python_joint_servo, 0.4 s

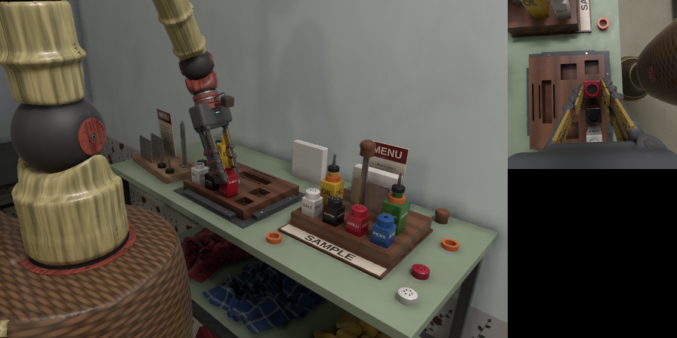R joints -13 -3 45 102 -27 50 -44, 442 -3 90, -9 -38 -92, -98 22 1, 34. Torso joints 213. Base. Camera -282 -546 460, 78 50 -37, 54 -84 1
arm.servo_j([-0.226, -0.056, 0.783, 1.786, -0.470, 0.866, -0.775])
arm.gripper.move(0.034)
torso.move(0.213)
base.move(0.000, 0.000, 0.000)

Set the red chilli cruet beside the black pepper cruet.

arm.servo_j([-0.227, -0.036, 0.804, 1.781, -0.485, 0.831, -0.753])
arm.gripper.move(0.031)
